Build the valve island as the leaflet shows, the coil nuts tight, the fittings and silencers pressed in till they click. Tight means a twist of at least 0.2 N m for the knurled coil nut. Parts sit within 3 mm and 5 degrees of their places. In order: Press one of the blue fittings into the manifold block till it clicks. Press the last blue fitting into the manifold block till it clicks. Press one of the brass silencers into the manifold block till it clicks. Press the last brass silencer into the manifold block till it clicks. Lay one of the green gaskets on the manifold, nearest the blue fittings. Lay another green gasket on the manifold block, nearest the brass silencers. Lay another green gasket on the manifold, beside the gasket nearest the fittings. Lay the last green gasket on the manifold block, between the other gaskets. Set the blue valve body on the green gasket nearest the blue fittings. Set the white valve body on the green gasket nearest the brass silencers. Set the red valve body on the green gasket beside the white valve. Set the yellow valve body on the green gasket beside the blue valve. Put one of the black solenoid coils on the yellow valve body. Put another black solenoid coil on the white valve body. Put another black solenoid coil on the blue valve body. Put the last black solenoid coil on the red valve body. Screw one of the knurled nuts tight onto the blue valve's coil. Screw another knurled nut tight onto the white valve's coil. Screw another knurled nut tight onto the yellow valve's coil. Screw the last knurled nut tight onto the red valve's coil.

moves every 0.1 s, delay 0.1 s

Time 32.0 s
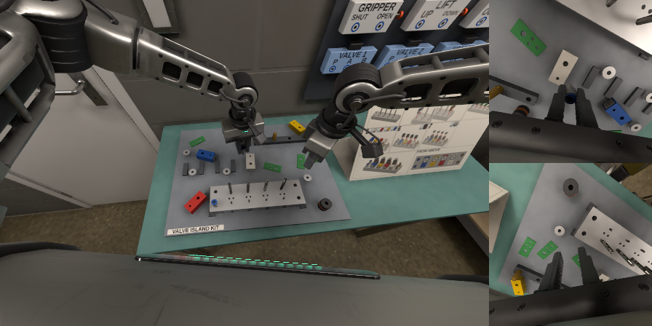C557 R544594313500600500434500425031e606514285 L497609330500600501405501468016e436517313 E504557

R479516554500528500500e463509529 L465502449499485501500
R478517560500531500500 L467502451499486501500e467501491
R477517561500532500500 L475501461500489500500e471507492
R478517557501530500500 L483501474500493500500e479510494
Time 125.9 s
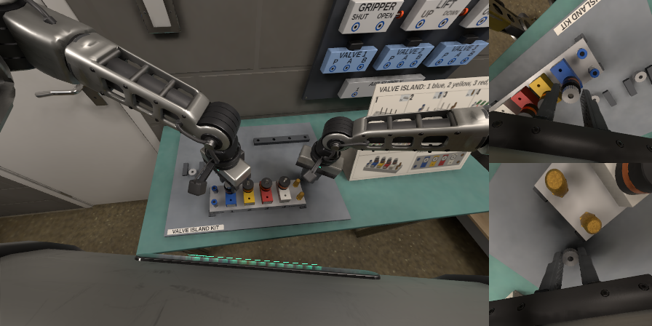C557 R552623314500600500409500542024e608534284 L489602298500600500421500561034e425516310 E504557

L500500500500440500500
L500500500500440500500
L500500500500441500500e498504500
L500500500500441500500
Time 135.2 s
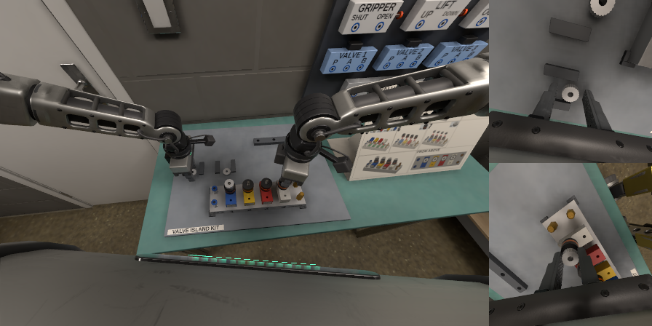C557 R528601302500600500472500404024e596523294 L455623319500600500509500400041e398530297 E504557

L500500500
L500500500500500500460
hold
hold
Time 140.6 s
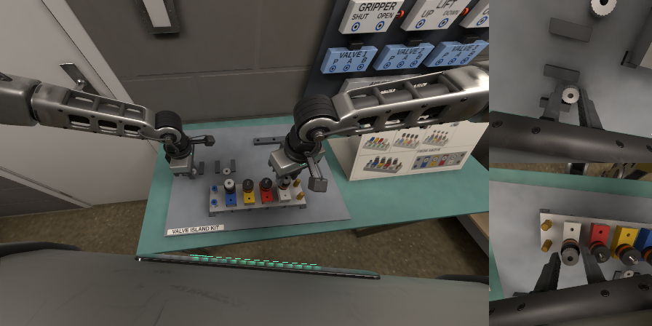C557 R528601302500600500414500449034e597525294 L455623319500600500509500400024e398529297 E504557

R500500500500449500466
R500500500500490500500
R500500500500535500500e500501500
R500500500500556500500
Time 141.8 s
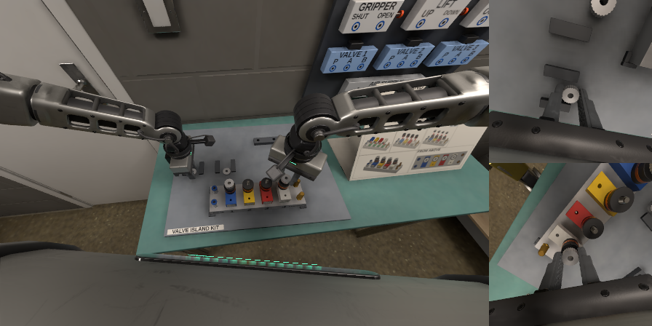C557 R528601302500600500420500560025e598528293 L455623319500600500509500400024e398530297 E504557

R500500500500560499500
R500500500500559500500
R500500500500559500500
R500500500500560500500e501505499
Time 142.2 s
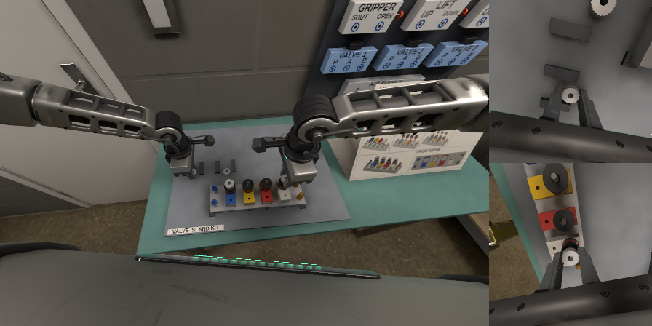C557 R528601302500600500509500600025e598532293 L455624319500600500509500400024e398530297 E504557

R500500500500560500500
R500500500500559500500
R500500500500559500500
R500500500500559500500
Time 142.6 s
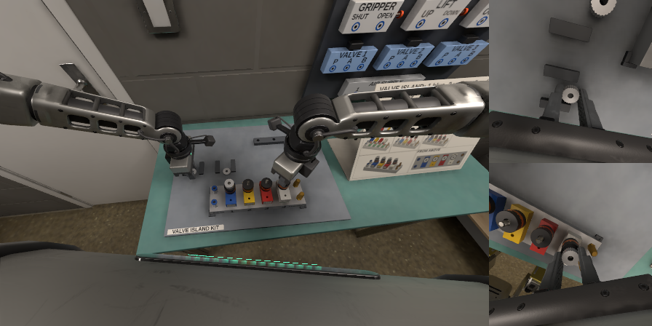C557 R528601302500600500577500564025e598534292 L455623319500600500509500400024e398530297 E504557

R500500500500559500500e500504499
R500500500500560500500
R500500500500560500500
R500500500500559500500
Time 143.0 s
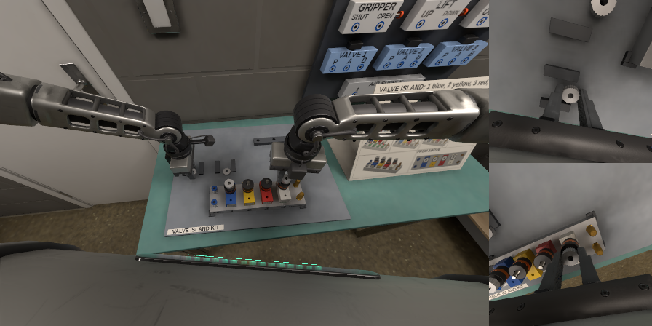C557 R528601302500600500595500469025e599538291 L455623319500600500509500400024e398530297 E504557

R500500500500559500500
R500500500500559500500e499506499
R500500500500555500500
R500500500500535500500
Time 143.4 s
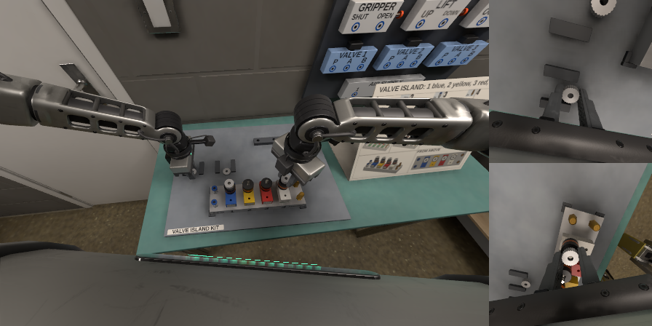C557 R528601302500600500546500411025e599541290 L455623319500600500509500400024e398530297 E504557

hold
hold
hold
R500500500500475500510
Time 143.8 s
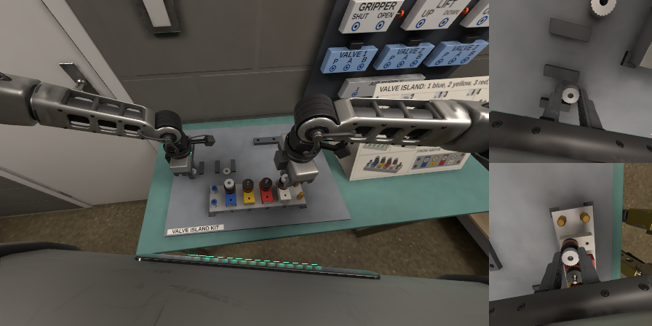C557 R528601302500600500517500401025e599542290 L455623319500600500509500400024e398530297 E504557

R500500500500450500500
R500500500500442500500e498490503
R500500500500441500500
R500501500500440500500
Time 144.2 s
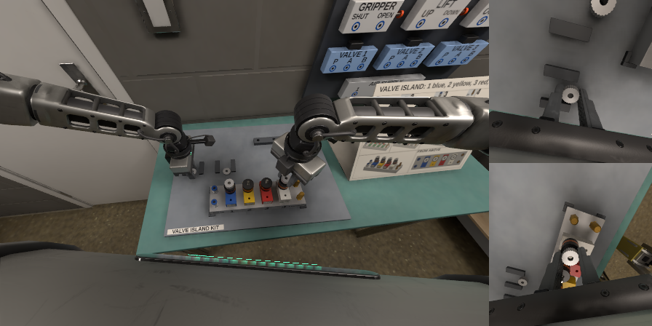C557 R528601302500600500576500435026e599539291 L455623319500600500509500400024e398530297 E504557

R500500500500441500500
R500500500500441500500e498490503
R500500500500441500500
R500500500500441500500
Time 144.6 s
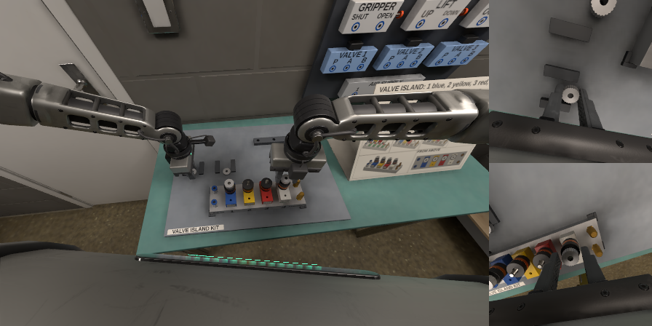C557 R528601302500600500598500519035e598535292 L455623319500600500509500400024e398530297 E504557

R500500500500440500500
R500500500500440500500
R500500500500441500500e498492502
R500499500500441500500
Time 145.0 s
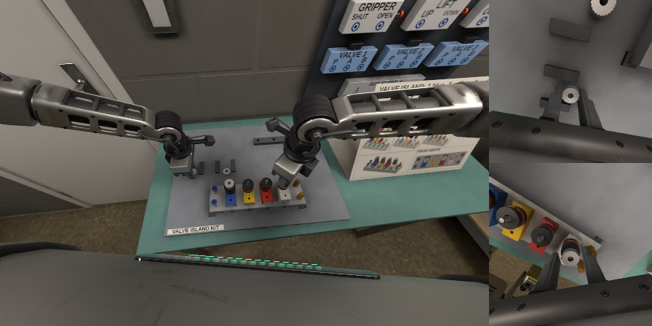C557 R528602302500600500556500583035e598534292 L455623319500600500509500400024e398530297 E504557

R500499500499441501500
R500500500499441500500
R500500500500441500500e498492502
R500500500500440500500
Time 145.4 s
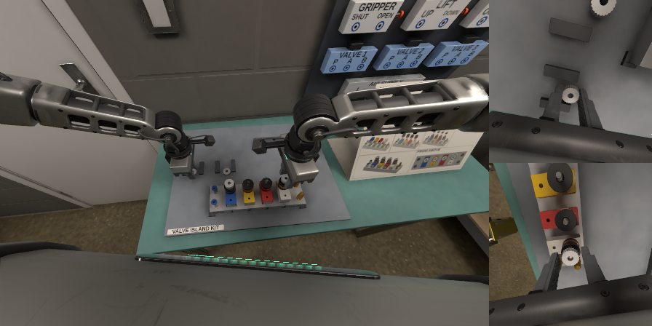C557 R528601302500600500460500591035e597530293 L455623319500600500509500400024e398530297 E504557

R500500500500440500500
R500500500500441500500
R500500500500441501500e499492501
R500500500500441500500
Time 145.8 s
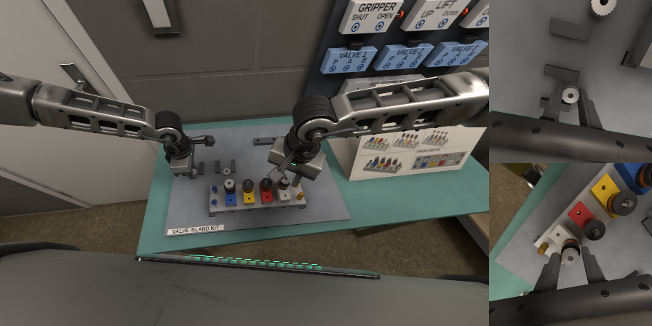C557 R528602302500600500407500536035e597528293 L455624319500600500509500400024e398530297 E504557

R500500500500441500500
R500500500499441500500
R500500500500441500500
R500500500500440500500
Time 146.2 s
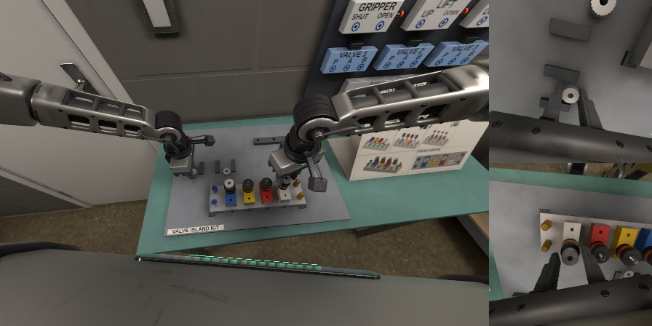C557 R528601302500600500414500450035e596525294 L455623319500600500509500400024e398530297 E504557

R500500500500449500465e499493501
R500500500500491500500
R500500500500535500500
R500500500500555500500
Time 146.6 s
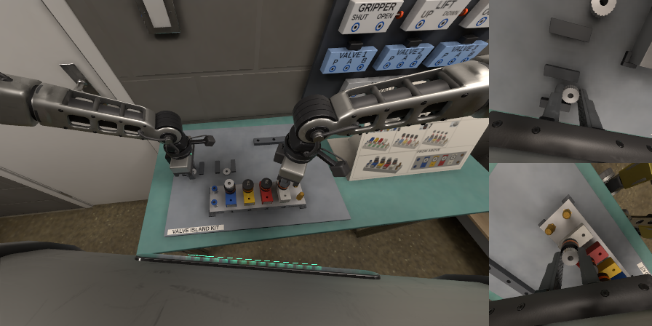C557 R528602302500600500448500415024e596524294 L455624319500600500509500400024e398530297 E504557

R500500500500559500500e501505499
R500500500500560500500
R500500500500560499500
R500500500500559500500
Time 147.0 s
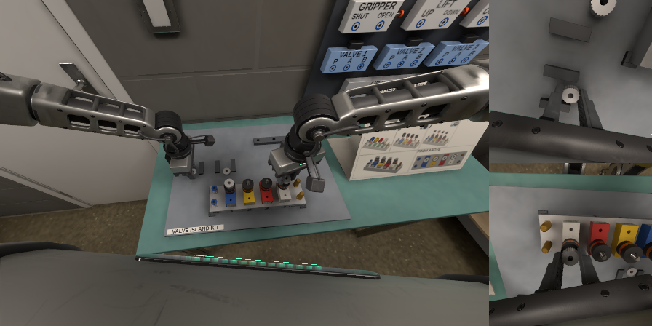C557 R528601302500600500403500476024e597526294 L455623319500600500509500400024e398530297 E504557

R500500500500559500500e501505499
R500500500500559500500
R500500500500559500500
R500500500500560500500e501504499
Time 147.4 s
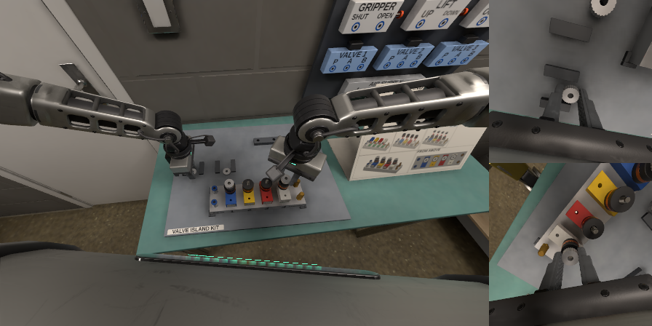C557 R528602302500600500420500560024e597529293 L455623319500600500509500400024e398530297 E504557

R500500500500560500500
R500500500500559500500
R500500500500559500500
R500500500500560500500e500506499
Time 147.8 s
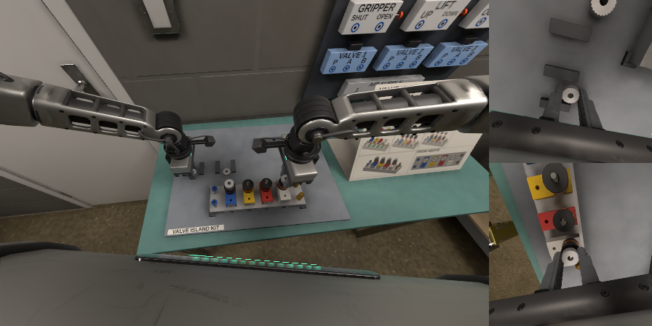C557 R528602302500600500497500600024e598532293 L455624319500600500509500400024e398530297 E504557

R500500500500560500500
R500500500500559500500
R500500500500559500500
R500500500500559500500e500505499
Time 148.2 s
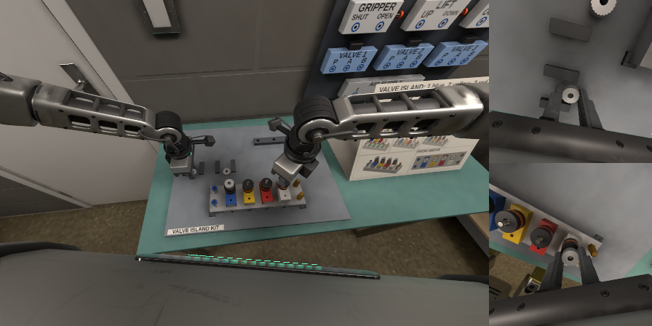C557 R528602302500600500577500564024e599535292 L455624319500600500509500400024e398530297 E504557

R500500500500559500500
R500500500500560500500
R500500500500560500500
R500500500500559500500e500505499
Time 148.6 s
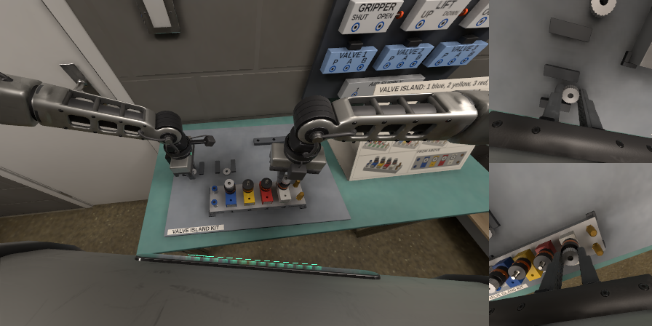C557 R528602302500600500595500469024e599539291 L455624319500600500509500400024e398530297 E504557

R500500500500551500510
R500500500500510500500
R500500500500465500500
R500500500500444500500
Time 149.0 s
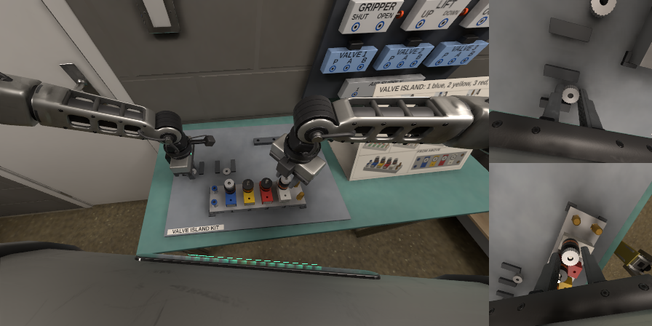C557 R528602302500600500577500436034e599539291 L455623319500600500509500400024e398530297 E504557

R500500500499441500500
R500500500499441500500e498490503
R499500500500440500500
R499500500500440500500
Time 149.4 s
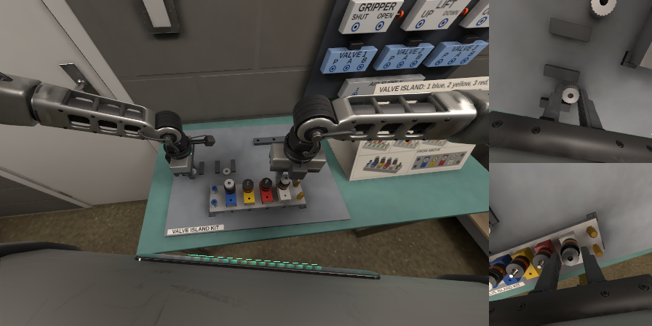C557 R528602302500600500598500519034e598536292 L455623319500600500509500400024e398530297 E504557

R500500500500441500500
R501500500500441501500
R501500499500441501500e499491501
R500500500500441500500
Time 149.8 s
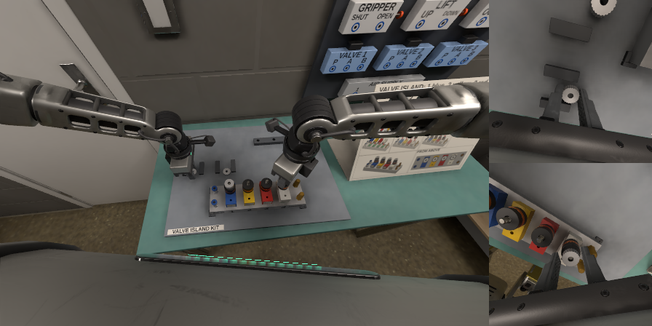C557 R528602302500600500546500589034e598533292 L455624319500600500509500400024e398530297 E504557

R499500501500441500500
R500500500500441500500
R500500500500440500500
R500500500500440500500e498490502
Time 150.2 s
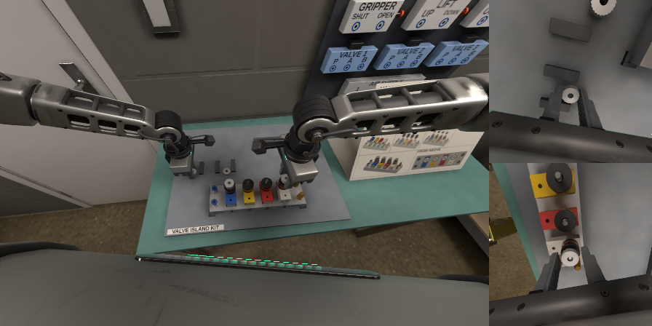C557 R528602302500600500460500592034e597530293 L455623319500600500509500400024e398530297 E504557

R500500500499441500500
R500500500499441500500
R500500500500441500500
R500500500500441500500
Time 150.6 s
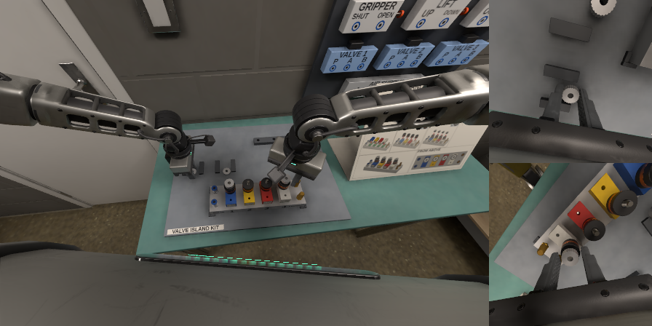C557 R528601302500600500403500525034e597527294 L455623319500600500509500400024e398529297 E504557

R500500500500440500500e499493501
R500500500500440500500
R500500500500441500500
R500500500500441500500
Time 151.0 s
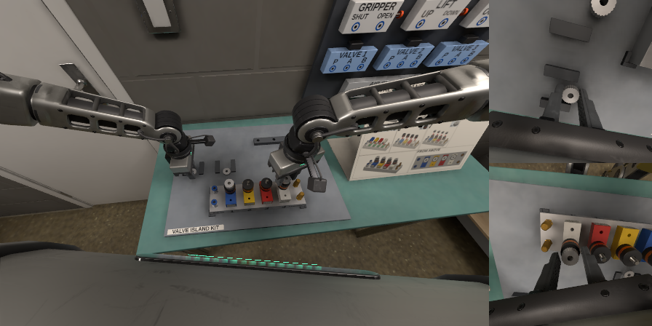C557 R528602302500600500420500440034e596525294 L455623319500600500509500400024e398530297 E504557

R500499500500445500500e498493501
R500499500500466500500
R500500500500488500500
hold
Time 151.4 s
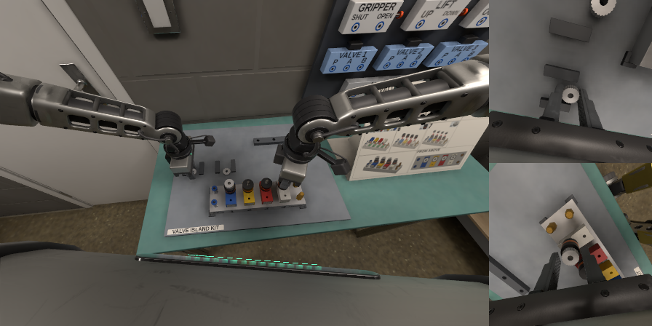C557 R528602302500600500471500404034e596523294 L455624319500600500509500400024e398530297 E504557

hold
R500500500500525500466
R500500500500550500500
R501500500500559500500
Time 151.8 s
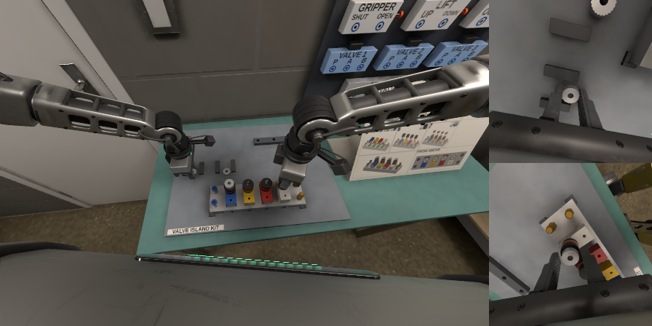C557 R528602302500600500449500414025e596524294 L455624319500600500509500400024e398530297 E504557

R500500500500559500500e502504499
R500500499499559500500
R500500499500559500500
R500500499500560500500
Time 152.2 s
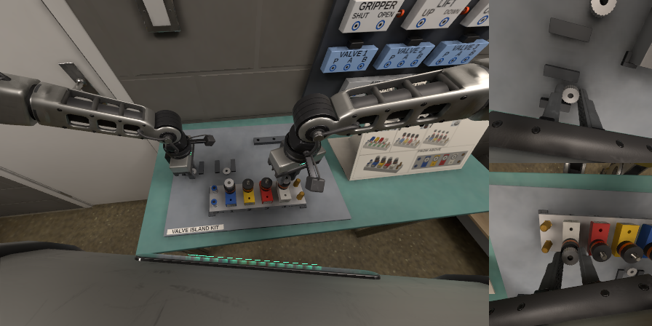C557 R528601302500600500401500486025e597526294 L455623319500600500509500400024e398529297 E504557

R500500499500560500500e501505499
R500500499500559500500
R499501499500559500500
R499501499500559500500e502506499
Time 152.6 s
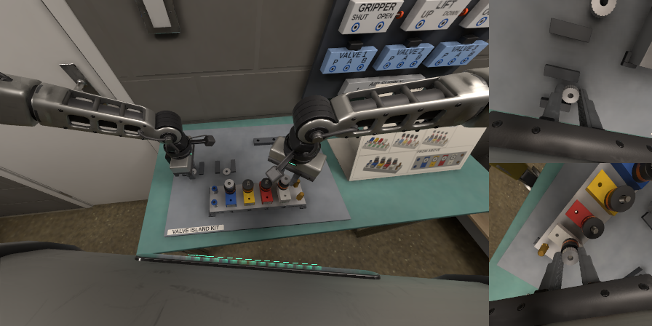C557 R528602302500600500428500569025e597530293 L455624319500600500509500400024e398530297 E504557

R499501500500559500500
R499501500500560500500
R499501500500560500500e502505499
R499501500500559500500
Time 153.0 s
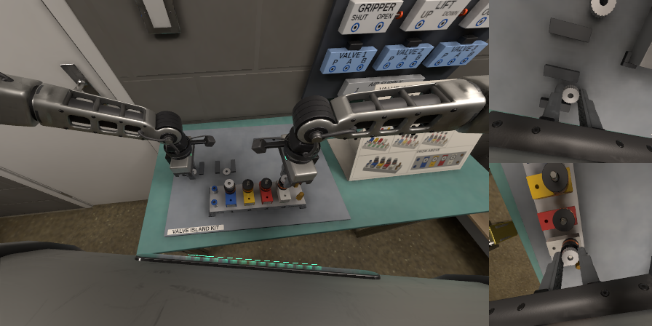C557 R528602302500600500498500600025e598532293 L455624319500600500509500400024e398530297 E504557

R499501500500559500500
R499501500500559500500
R499501501501559500500
R499501501501560500500e500506499
